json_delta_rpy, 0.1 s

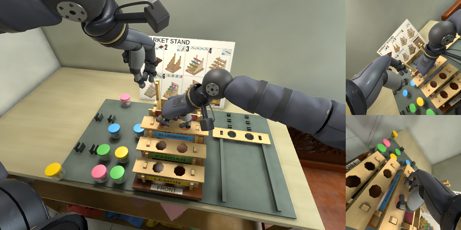R 467 163 939, 17 4 -99, -24 97 0, 17, tips 17 24 107, 17 68 108, 6 45 63, -10 42 56, -22 42 50. L 418 221 1140, 1 0 -100, -100 -1 -1, 13, tips 14 -33 124, 24 -61 125, 6 -61 125, -10 -40 66, -22 -39 59. Base. Head 22 46. Camera 124 30 1374, 64 26 -72, 38 -93 0

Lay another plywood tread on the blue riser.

{"right": {"position": {"x": 0.2, "y": -0.7, "z": -1.0}, "grip": 0.03}, "left": {"grip": 0.14}}
